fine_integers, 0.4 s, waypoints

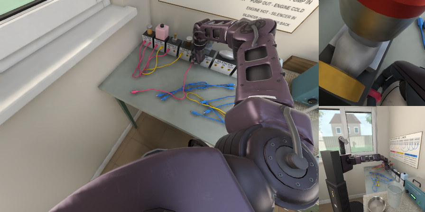R 581 -402 30, 50 20 -84, -70 -49 -53, 1, tips 13 30 89, 15 49 91, 6 38 53, -8 36 47, -18 35 42. Base. Head -19 62. Camera 110 -21 516, 44 -16 -88, -33 -94 0
58117,-40200,3009,-23395,12705,-5018,81,1286,3026,8852,1533,4901,9076,556,3834,5282,-819,3587,4667,-1829,3520,4232,0,0,0,-3386,10835

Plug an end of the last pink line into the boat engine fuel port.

58550,-40777,3009,-23288,13764,-8391,0,1848,4812,7794,1932,3131,7827,558,3805,5215,-864,3670,4635,-1796,3519,4235,33,-29,-5,-3367,10828
